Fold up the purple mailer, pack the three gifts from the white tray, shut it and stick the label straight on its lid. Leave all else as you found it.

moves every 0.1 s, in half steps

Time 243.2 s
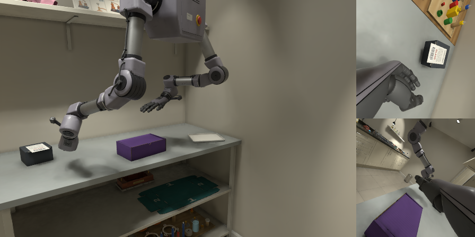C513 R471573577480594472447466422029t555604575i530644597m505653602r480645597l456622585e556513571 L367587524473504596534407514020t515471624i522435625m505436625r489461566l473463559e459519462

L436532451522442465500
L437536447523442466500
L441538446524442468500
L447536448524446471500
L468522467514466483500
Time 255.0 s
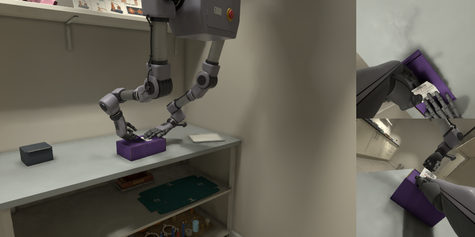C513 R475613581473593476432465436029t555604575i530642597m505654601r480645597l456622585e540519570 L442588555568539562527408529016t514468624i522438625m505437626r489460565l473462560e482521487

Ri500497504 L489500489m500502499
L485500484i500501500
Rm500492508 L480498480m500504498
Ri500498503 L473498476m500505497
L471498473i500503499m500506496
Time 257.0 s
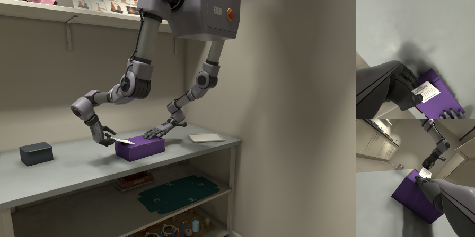C513 R475613582473593476432464436029t555604575i530643598m505653603r480644599l456622585e540519570 L420588534569535564525406524015t514468624i522438625m505438626r489460565l473462560e462520471

Ri500499500m500489510r500497501 L500492497511500489500
Rm500491509 L497486497517500483500
Rm500492508r500498500 L497484497517500480500
Rm500492508 L496482496517500480500
Ri500500501m500492508r500500499 L497484497519500482500
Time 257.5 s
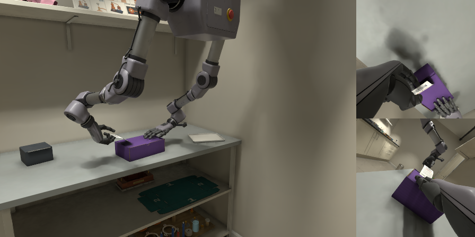C513 R475613582473593476432464436029t555604575i530643597m505654602r480644596l456622585e540519570 L419583534573515567511401510015t514468624i522438625m505438626r489460565l473462560e455518468

Ri500500501r500500499 L499488496516500485500
Ri500499502m500491509r500501499
Rr500497504 L499498499
Lm500500499
Rm500490510r500498504
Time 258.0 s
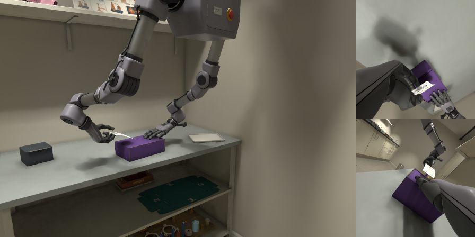C513 R475613582474594477431465436030t555604575i530644597m505654601r480645596l456622585e540519570 L419581533573505568504400503015t514468624i522438625m505438625r489460565l473462560e452517468

Ri500499501m500490510r500501500
Rr500499501
Rm500490510r500497503
Ri500498502
Rr500497504
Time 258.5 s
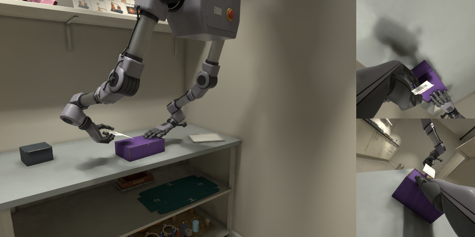C513 R475613582474594477432465436030t555604575i530643597m505654601r480645596l456622585e540519570 L419581533573505568504400504015t514468624i522438625m505438625r489460565l473462560e452517468

R504502499m500490511
R506488500r500497504 Lm500501501
R506472503m500490510 L511498509499500499500
R510460507i500501499m500491508r500501500 L534496532494500497500
R514452511m500497502r500502498 L552496550490500496500
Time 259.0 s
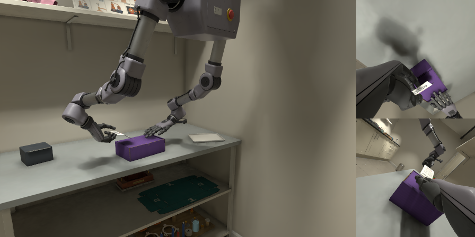C513 R476608582475594478431467436024t555604575i530642598m505644612r480643600l456622585e546521565 L422581536573506568503400505015t514468624i522438625m505438626r489460565l473462560e455518469

R520448517m500506494r500502498 L560500559492500500500
R515458516m500509491r500501498 L560506556494500503500m500499500
R508476509m500508492 L563510559496500504500
L553512552496500504500
L539518537496500504500
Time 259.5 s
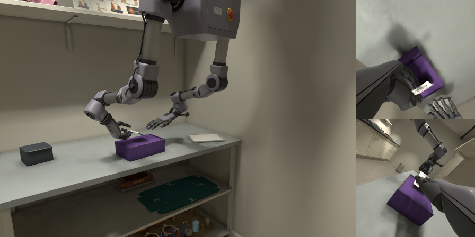C513 R479599585476595478431468436029t555604575i530643597m505653603r480645597l456622585e552522562 L438583551573511567505401511015t514468624i522438625m505438626r489460565l473462560e469521479

L521520519494500506500m500500499
L504520504490500510500
R497504497 L496516496487500513500
R493510493 L494514494487502515500
R489514489 L496514496486502517500
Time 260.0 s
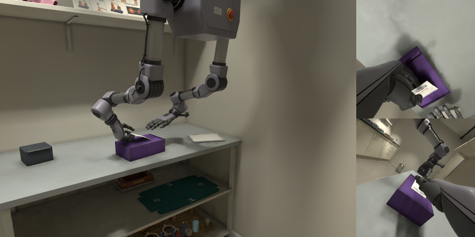C513 R478600584476595478431467436029t555604575i530643597m505653602r480645597l456622585e551522562 L440588553572524565514403520015t514468624i522438625m505438625r489460565l473462560e474521483

R487516487 L497514500481502518500
R487516487 L500512503481500518500
R486516489 L503510503486500517500
R487514490 L504510501487502515500m500500501
L503508503489502511500
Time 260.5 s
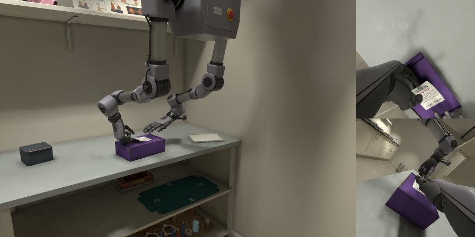C513 R475604581476595478431467436029t555604575i530643597m505653602r480645597l456622585e547522562 L440592553567545559530411534015t514468624i522438625m505438625r489460565l473462560e480521488

R499502499 L503506503491500508500
hold
hold
hold
hold
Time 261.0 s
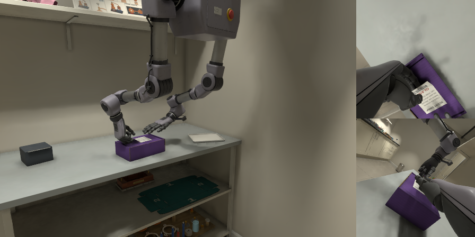C513 R475604581476595478431467436029t555604575i530643597m505653602r480645597l456622585e546522562 L440593553565549558533413537015t514468624i522438625m505438626r489460565l473462560e482521490

R499518499
R497536497
R496536496
R497530497
R499526499
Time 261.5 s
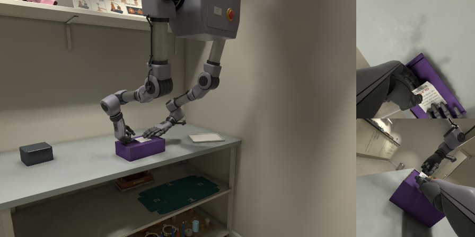C513 R474612580476595478431467436029t555604575i530643597m505653602r480645597l456622585e541520566 L440593553565549558533413537015t514468624i522438625m505438626r489460565l473462560e482521490

R499524501 Lm500499499
R500518500
R500508497
R499488496m500496505
R493470493i500497503m500495505
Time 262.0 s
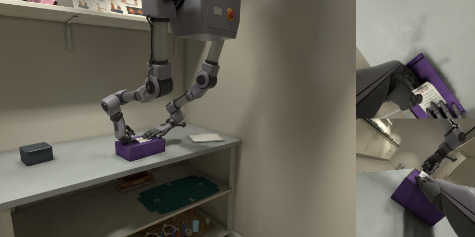C513 R474613580474594477431466436030t555604575i530644596m505655600r480646596l456622585e540520568 L440593553565550558533413537015t514468624i522438625m505438625r489460565l473462560e482521490

R480470480m500496504r500498503 Lm500499500
R466484468i500501500m500501500r500499501
R469502471i500501499
R482516484m500501499
R494522494r500501499
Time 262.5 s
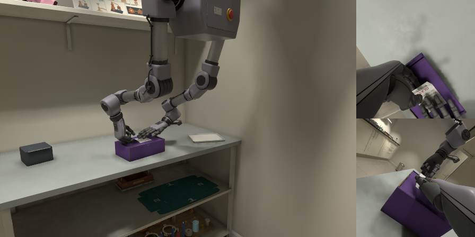C513 R468610574476595478430467436029t555604575i530643597m505653603r480644598l456622585e538520562 L440593553565550558533413537015t514468624i522438625m505438625r489460565l473462560e482521490

R497522497
R500522500m500501498 Lm500499501
R500524500
R501520499m500496504r500498502
Rm500495504 Lm500498501
